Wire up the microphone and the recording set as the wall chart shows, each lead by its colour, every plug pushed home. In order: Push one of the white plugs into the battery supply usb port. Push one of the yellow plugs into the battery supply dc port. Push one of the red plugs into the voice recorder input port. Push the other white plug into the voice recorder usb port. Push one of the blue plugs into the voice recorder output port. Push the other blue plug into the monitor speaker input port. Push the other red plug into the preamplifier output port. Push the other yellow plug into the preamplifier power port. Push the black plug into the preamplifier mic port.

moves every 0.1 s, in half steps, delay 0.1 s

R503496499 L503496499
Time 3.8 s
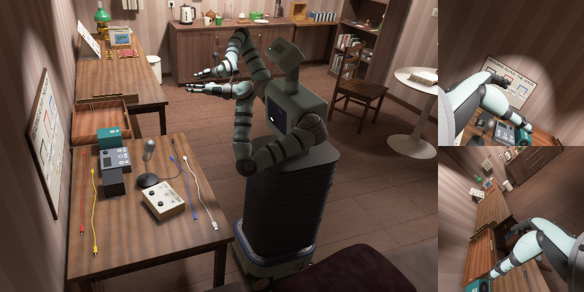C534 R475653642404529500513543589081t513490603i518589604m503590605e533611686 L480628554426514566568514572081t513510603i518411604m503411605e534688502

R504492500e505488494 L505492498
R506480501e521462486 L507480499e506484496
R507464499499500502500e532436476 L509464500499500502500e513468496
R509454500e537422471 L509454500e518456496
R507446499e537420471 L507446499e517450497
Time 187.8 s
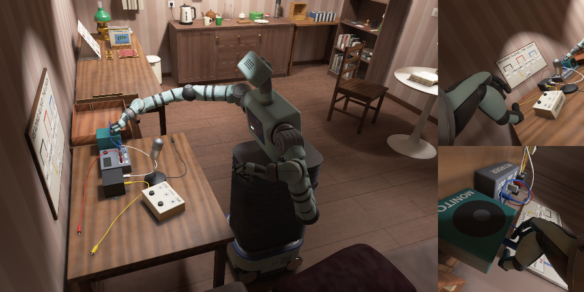C534 R362719613410541482517493402014t514520590i515558591m505536560e464686666 L523684479441575528580559509015t514480591i514441592m505463562e597730481

Rm500500503
hold
R506494501
R514490503
R526486506
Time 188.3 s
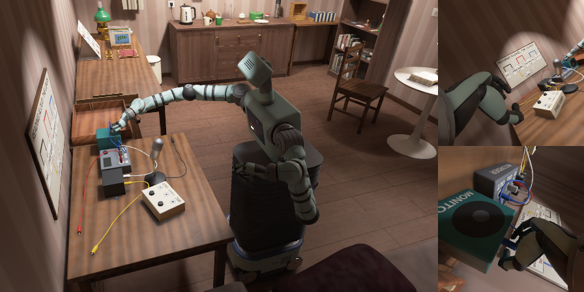C534 R363719612410541482517493402014t514520590i515558591m505536563e464686667 L523684479441576528580559509015t514480591i514441592m505463562e597730481

R540482509
R553472511m500500499
R559460512
R561452513
R559448512
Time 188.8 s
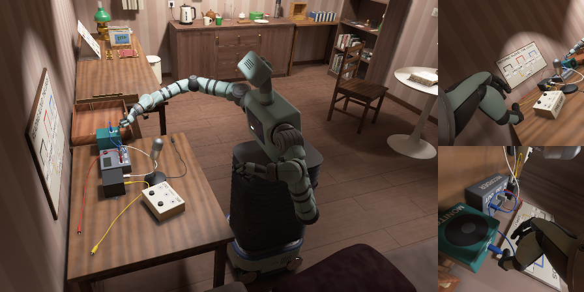C534 R375712615410540483516493402014t514520590i515558591m505536563e470678682 L523684480441575528580559509015t514480591i514441592m505463562e597730481

R547456510
R530470506
R516484504
hold
hold
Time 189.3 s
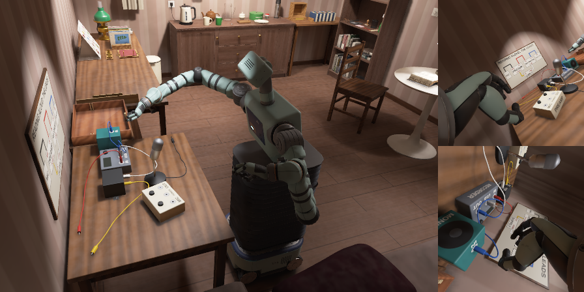C534 R384704617410541482516493402014t514520590i515558591m505536562e475669690 L523684479441575528580559509015t514480591i514441592m505463562e597730481

hold
hold
R503492504496504498500
R498482508487514491500
R494470517470526479500
R489460530452540467500
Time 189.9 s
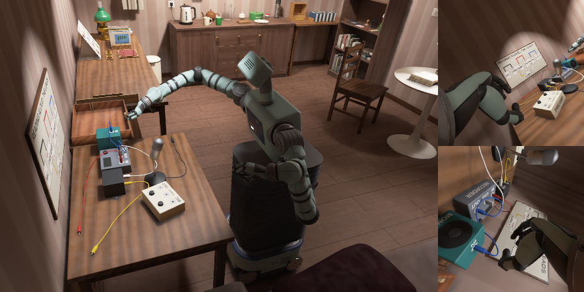C534 R384703618411543485511488401014t514520590i515558591m505536562e476668691 L523684479441576528580559509015t514480591i514441592m505463562e597730481

R489452544435554456500
R492450556421566447500
R496454572409576441500e524464514
R504466581401582439500e525466517
R515480586400588441500e529468519
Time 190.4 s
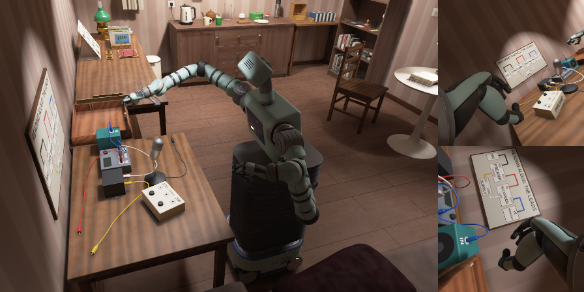C534 R382691633435575488438439451015t514520590i515558591m505536562e483658696 L523684479441575528580559509015t514480591i514441592m505463562e597730481

R529496586403588443500e530472520
R540508581412586447500e529478519
R546516570423580453500e526480515
R546520555439568461500e522486513
R542518541455554469500e515494510
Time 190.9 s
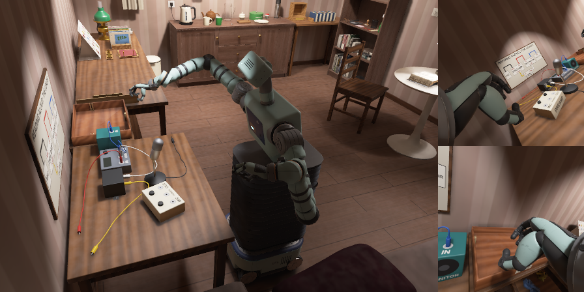C534 R392693654456581461419482555015t514520590i515558591m505536562e491652702 L523684480441575528580559509015t514480591i514441592m505463562e597730481

R531512527470536479500e509494504
R518506513486520488500e502498501
hold
R503498499501500498500
hold
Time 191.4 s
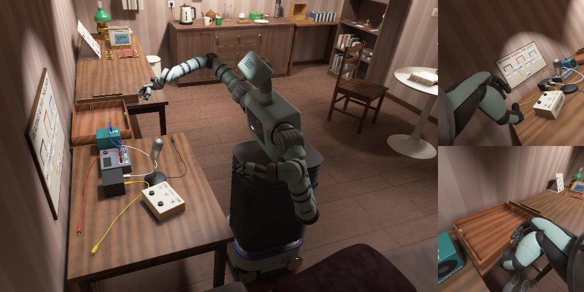C534 R397696659457578456434505575015t514520590i515558591m505536562e493652703 L523684479441576528580559509015t514480591i514441592m505463562e597730481

R502496501
B500500501
B501498507
B503496517
B505494526
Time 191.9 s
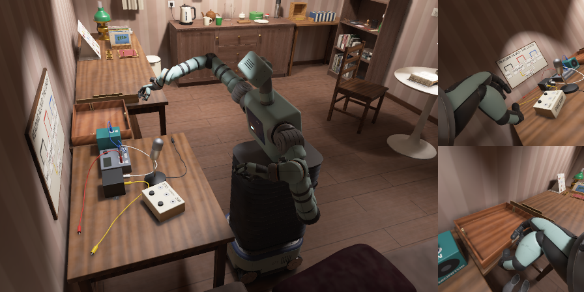C534 R395696654458579455431505573015t514520590i515558591m505536562e489652701 L526684479440575526580559511015t514480591i514441592m505463562e599730482

B507491535
B509489544
B511487552
B512486559
B513485565
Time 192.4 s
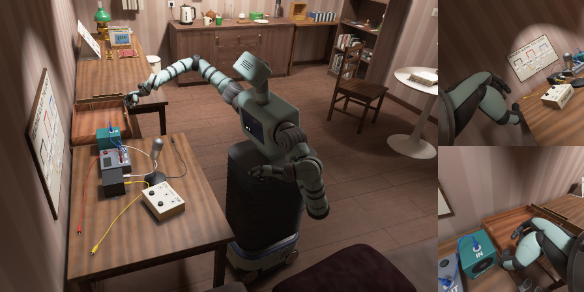C534 R382696628466579449421505561015t514520590i515558591m505536562e472652691 L539684475437575517577559524015t514480591i514441592m505463562e609730489

B514483570
B515482574
B516482577
B516482578
B516482578
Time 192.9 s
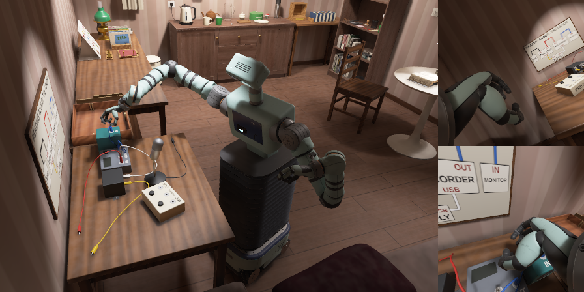C534 R371696577481579441407505536015t514520590i515558591m505536562e440652663 L564684474434576498567559544015t514480591i514441592m505463562e627730506

B516482578
B515482576
B514483572
B514484567
B513485561
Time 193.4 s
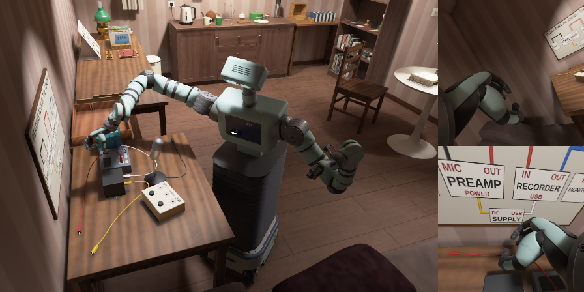C534 R375696523499579438400505508015t514520590i515558591m505536562e416652625 L590684480438576480552559562015t514480591i514441592m505463562e641730529

B511487555
B509489548
B507490540
B506492531
B504495521
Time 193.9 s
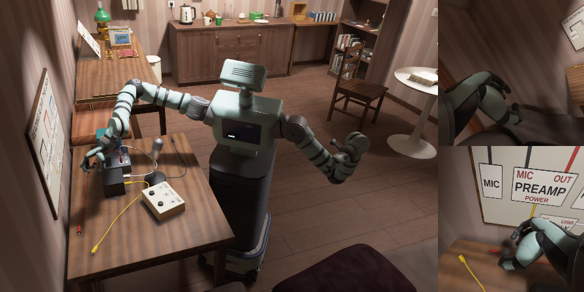C534 R386696490511579439401505489015t514520590i515558591m505536562e406652596 L605684487443575468539559570015t514480591i514441592m505463562e646730547

B502497511
hold
hold
hold
hold
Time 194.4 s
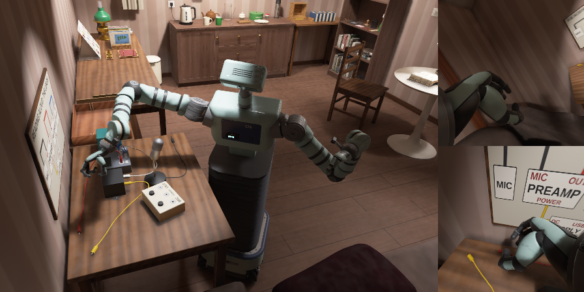C534 R388696485513579439401505486015t514520590i515558591m505536562e405652589 L607684489444575467537559572015t514480591i514441592m505463562e647730551

hold
R494508499
R486522497
R474542494
R465558489497500501500
R462568487
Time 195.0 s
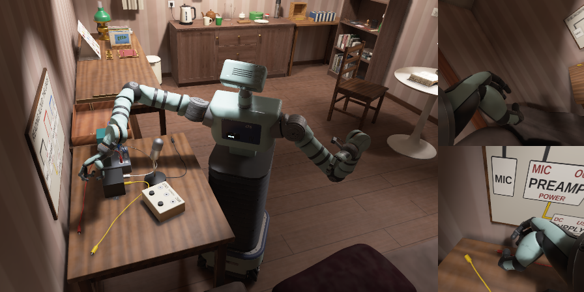C534 R385702484513579440401505486015t514520590i515558591m505536562e405653587 L607684489444575467537559571015t514480591i514441592m505463562e647730551

R459570488497500501500
R461570489
R464568491497500501500
R472562493e503524463
R480556495
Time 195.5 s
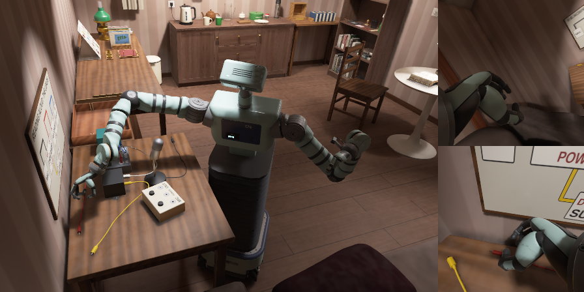C534 R374722480513578438401505486015t514520590i515558591m505536562e404660579 L607684489444576467537559572015t514480591i514441592m505463562e647730551

R486552497
R487548498
R491534500
R496520500
R499508502
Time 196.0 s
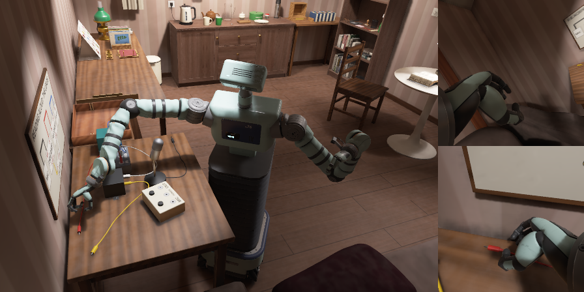C534 R370736478513577438401505486015t514520590i515558591m505536562e405666572 L607684489444576467537559572015t514480591i514441592m505463562e647730551

hold
hold
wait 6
R500496500
hold
hold
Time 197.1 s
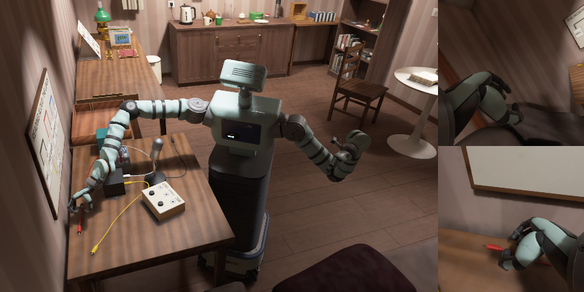C534 R370738478512577438401505486015t514520590i515558591m505536562e405667571 L607684489444576467537559572015t514480591i514441592m505463562e647730551

hold
R504504493
R504514482
R504526473502500501500
R505534467
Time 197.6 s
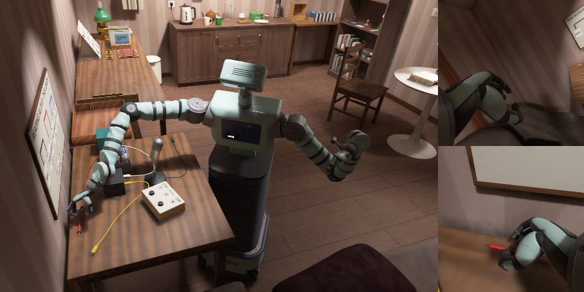C534 R370740475513577438401505486015t514520590i515558591m505536562e406669569 L607684489444576467537559572015t514480591i514441592m505463562e647730551

R503536472
R500534482t500503500i500497500e517528462
R498524490t500505500i500495500e514520471
R497514496
Ri500495500
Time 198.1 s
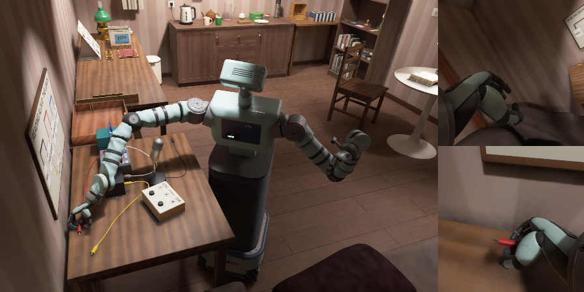C534 R370750469513578439401505486010t514523591i515555591m505536562e409676559 L607684489444576467537559572015t514480591i514441592m505463562e647730551

Rt500502500i500495500
Ri500501500
Rt501502500i500502500
R502498501t501503500
Rt500503500
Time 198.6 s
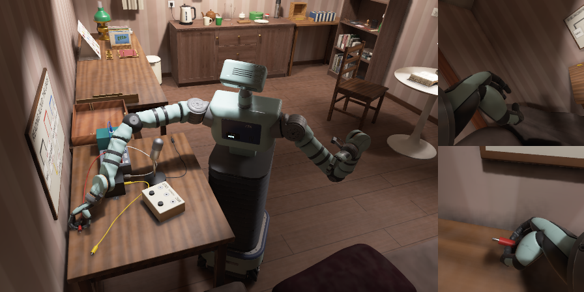C534 R370750469512578439401504486006t515527591i515553591m506536562e410677559 L607684489444575467537559572015t514480591i514441592m505463562e647730551

Rt500503500
Rt500503500
Rt500501499i500498499
Rt501506496i502491496m500500499
Rt502513491i503485492m500500497
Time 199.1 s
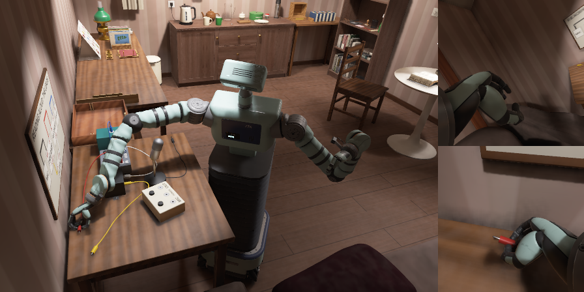C534 R370750469512578439401504486002t515530590i515553591m505536562e410677559 L607684489444575467537559572015t514480591i514441592m505463562e647730551

Rt502515491i503485492
Rt501513493i501489495m500500497
Ri502489495m500500497
Rt500508496i501493497
Ri501493497m500500497
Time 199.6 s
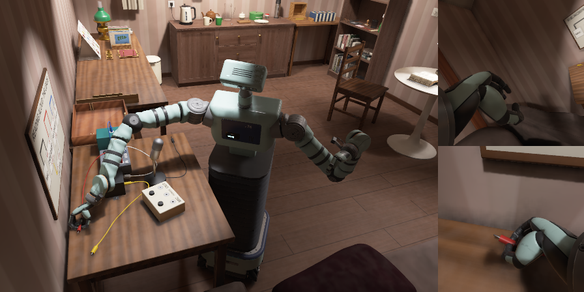C534 R370750469512578439401504486000t515531590i515550590m506536557e410677559 L607684489444576467537559571015t514480591i514441592m505463562e647730551

R501488503
R501474503502500501500m500500498
R502454505505500503500
R505438512508498506500m500501498
R509426518514492512500
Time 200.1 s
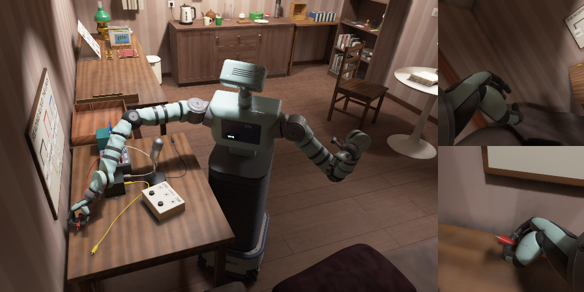C534 R370741470510580441401502486000t515531590i515550590m506537554e409670561 L607684489444576467537559572015t514480591i514441592m505463562e647730551

R514424525521488515500t501510494i502491496
R518428531527488518500t501512493i502489495
R520434532528486521500t502514491i503488493e502452523 Le501500498
R523440534528486521500t502515490i503486491e504456520
R528444534529486519500t502517489i503485490
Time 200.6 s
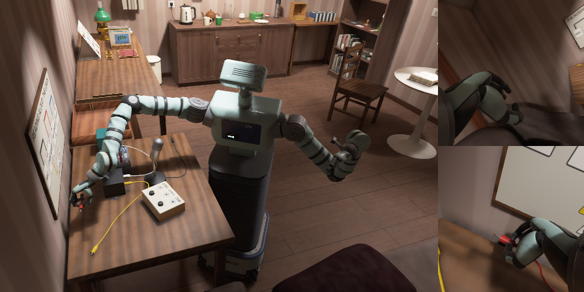C534 R374725477502592460404491474000t515531590i515550590m506537553e408658568 L607684489444576467537559572015t514480591i514441592m505463562e647730551

R532448534529486519500t502518488i503484490
R537452534530486521500t503519488i504483490
R541456534530486521500
R543460535530486520500
R544464533530486520500
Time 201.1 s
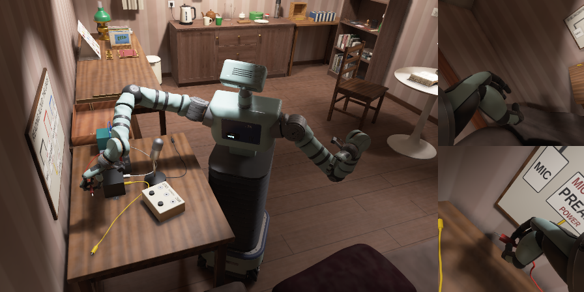C534 R383712487487598484411481458000t516532590i515550590m506537553e408650575 L607684489444576467537559572015t514480591i514441592m505463562e647730551

R546466532528486521500e504490502
R549468531528486521500e504490500
R552472530530486521500e508486493
R553472529530486521500
R553474529530486520500
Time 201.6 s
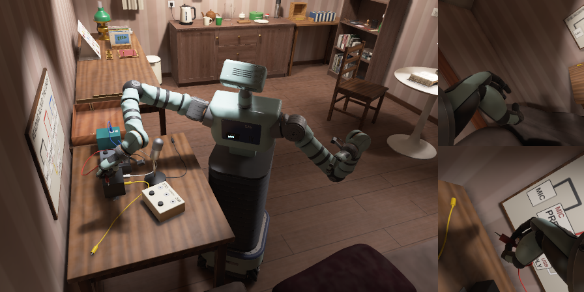C534 R396704496467594507422478441000t516532590i515550590m506537553e409646577 L607684489444576467537559572015t514480591i514441592m505463562e647730551

R553478529530486520500
R555480530528486521500
R556484530528486521500
R557488529530488521500
R558490527530488521500
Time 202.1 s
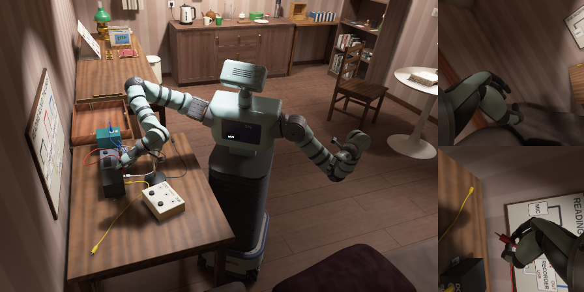C534 R412698505446580526437482424000t516532590i515550590m506537553e414639572 L607684489444576467537559572015t514480591i514441592m505463562e647730551

R558494527530486521500e528482458
R558498527528486521500e531484455
R560504528529488519500
R562510529529488519500
R563518530528488521500
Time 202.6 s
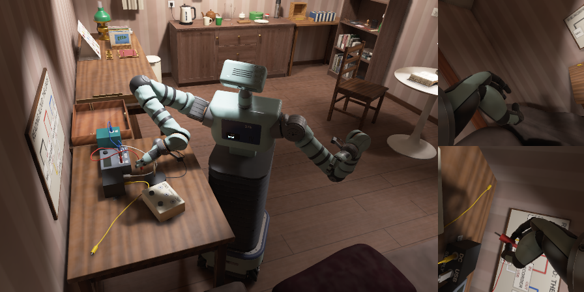C534 R427699513427558536451493413000t516532590i515550590m506537553e425632560 L607684489444576467537559572015t514480591i514441592m505463562e647730551

R560534532522490518500
R555548532517492511500
R540564527509496504500
R525576521e539542435
R512572513e522554446
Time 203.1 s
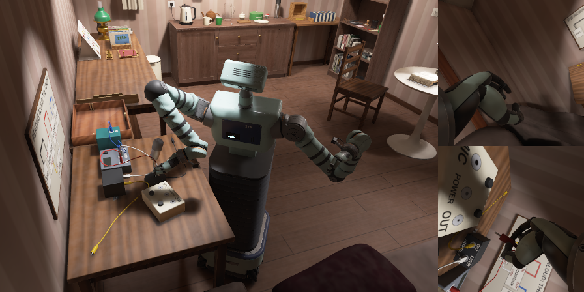C534 R440714520419545538457500410000t516532590i515550590m506537553e442634541 L608684489444575467537559572015t514480591i514441592m505463562e647730551

R504560506e513546462
R500540504e505538476
R498522504
R498508504t501516490i504484490
Rt500512493i503487493m500501499
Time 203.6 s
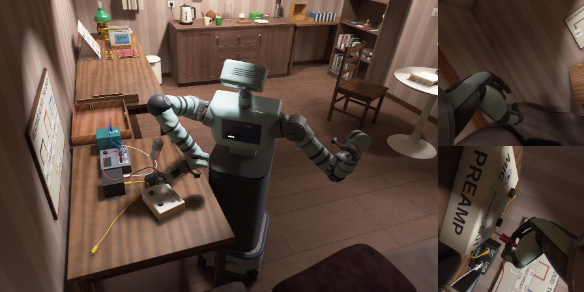C534 R441724521420546539457500410000t516532590i515550590m506537553e444642535 L607684489444575467537559572015t514480591i514441592m505463562e647730551

R499498502t499508496i502491496
Ri502492496
Rt500508496
hold
hold
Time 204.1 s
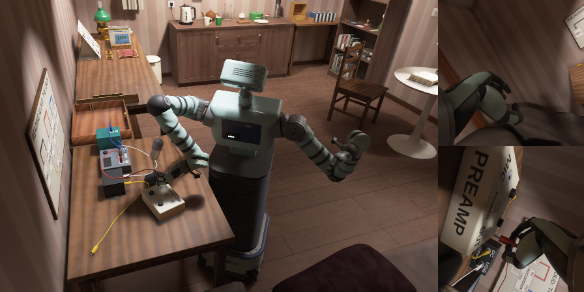C534 R441724521420546539457500410001t514531590i516550591m506538552e444642535 L607684489443575467537559572015t514480591i514441592m505463562e647730551

hold
hold
R496498503
hold
hold
hold
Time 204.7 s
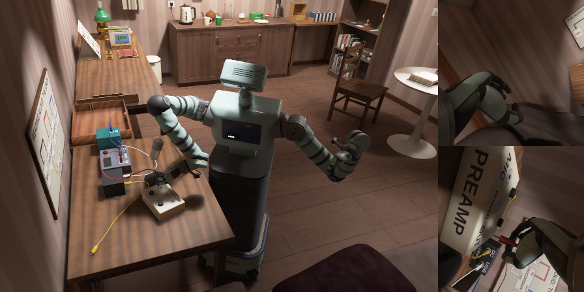C534 R440724521420546539457500410001t514531590i516550591m506538552e444642535 L607684489443575467537559572015t514480591i514441592m505463562e647730551

R495506502
R492514503
R494512504
R496508503
R498506504
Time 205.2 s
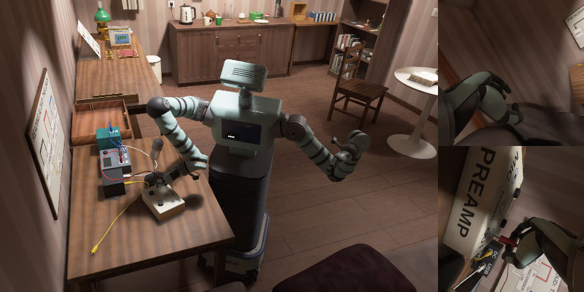C534 R439727521420546539457500410001t514531590i516550591m506538552e444644534 L607684489444575467537559572015t514480591i514441592m505463562e647730551

R499506502
R501504503t502509495m500500501
R503502504t503510495i501491496
R498500504t504512493i501489494
R490500502t504514492i501487493
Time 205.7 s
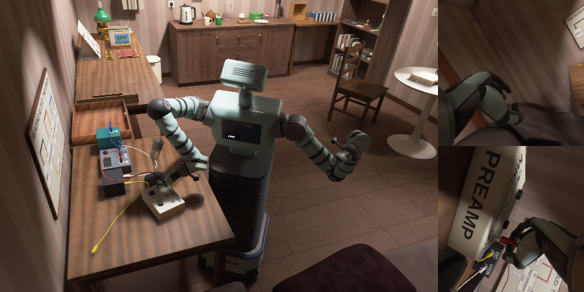C534 R440728521420546538457500410000t514531590i517550591m506538553e444645533 L608684489443575467537559572015t514480591i514441592m505463562e647730551

R493502501t504515491i502486491
R501502503t505517489i503484490
R503502504t506519488i503483489
R501502503
hold
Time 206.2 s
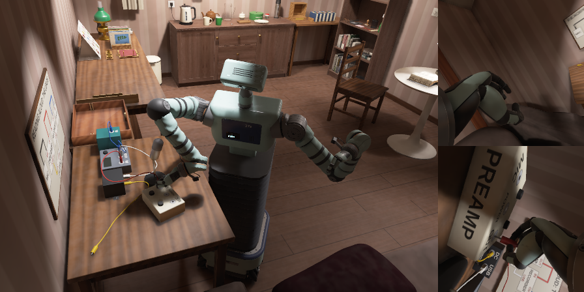C534 R439729521420546538457500410000t513532590i515549590m506538553e444645533 L608684489443575467537559572015t514480591i514441592m505463562e647730551

hold
hold
hold
hold
R498498504
